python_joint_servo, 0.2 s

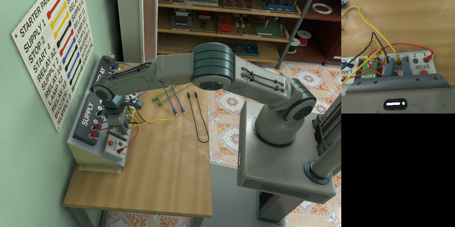R joints -32 53 -34 83 30 62 -18, 610 108 887, -15 -3 -99, -14 99 -1, 21. Torso joints 535. Base. Camera 365 653 1692, 9 -63 -77, -98 -20 6
arm.servo_j([-0.564, 0.928, -0.599, 1.456, 0.522, 1.088, -0.307])
arm.gripper.move(0.021)
torso.move(0.535)
base.move(0.000, 0.000, 0.000)

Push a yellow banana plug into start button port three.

arm.servo_j([-0.563, 0.927, -0.599, 1.457, 0.522, 1.091, -0.305])
